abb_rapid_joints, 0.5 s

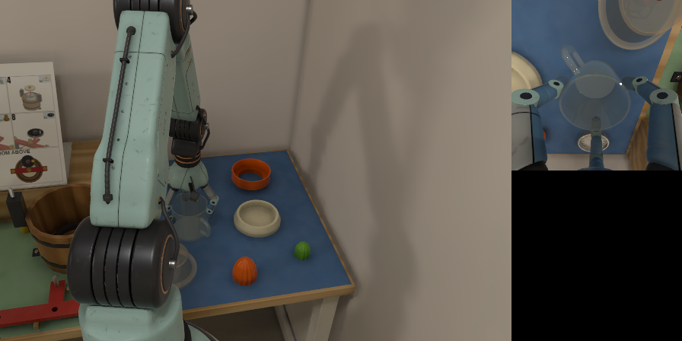R joints 17 35 115 8 23 -86, 403 -131 71, 0 1 -100, 47 88 1, 86, tips 0 -54 147, 44 24 147, -43 24 147. Torso joints 272. Base. Camera -492 -40 879, 77 -22 -60, -23 -97 6
MoveAbsJ [17.2,35.0,114.6,7.7,23.2,-86.4], vmax, fine, tool0;
g_MoveTo 85.6;
Set_thumb [0.0,-53.8,146.8];
Set_index [43.7,23.7,146.6];
Set_middle [-42.9,23.6,146.6];
Set_torso [272.2];
Set_base [0.0,0.0,0.0];

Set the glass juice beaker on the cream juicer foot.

MoveAbsJ [25.7,31.9,109.7,7.8,31.7,-94.4], vmax, fine, tool0;
g_MoveTo 71.0;
Set_thumb [0.0,-39.9,145.6];
Set_index [20.1,11.0,141.4];
Set_middle [-19.5,11.5,141.4];
Set_base [0.1,0.0,0.0];
